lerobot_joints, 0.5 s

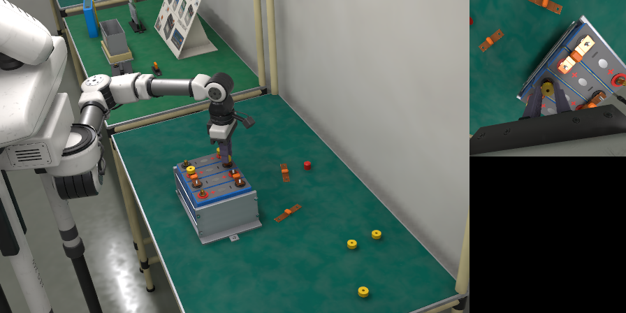R joints -94 93 83 116 84 95 -3, 592 261 159, 0 0 -100, -32 -95 0, 23. Torso joints 639. Base. Camera 643 -1204 1160, -2 82 -57, 100 -4 -8
{"j1.pos": -94.3, "j2.pos": 93.3, "j3.pos": 82.6, "j4.pos": 115.5, "j5.pos": 83.6, "j6.pos": 95.5, "j7.pos": -3.1, "grip.pos": 21, "t1.pos": 639.4, "forward.pos": 0.0, "left.pos": 0.0, "turn_left.pos": 0.0}

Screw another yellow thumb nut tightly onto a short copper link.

{"j1.pos": -94.0, "j2.pos": 89.4, "j3.pos": 81.6, "j4.pos": 115.9, "j5.pos": 86.4, "j6.pos": 98.1, "j7.pos": 58.9, "grip.pos": 0, "t1.pos": 647.2, "forward.pos": 0.0, "left.pos": 0.0, "turn_left.pos": 0.0}
